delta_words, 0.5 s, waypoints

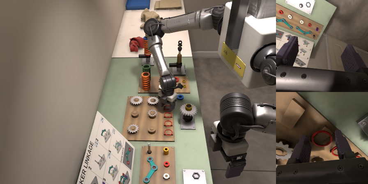R 108 1015 1071, 0 100 -1, 75 -1 -66, 54. L 203 607 424, 0 100 0, 19 0 -98, 94. Base. Camera 1040, -4 64 77, 100 6 0

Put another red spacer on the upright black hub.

R down 2 close 23 L right 0 B500500500
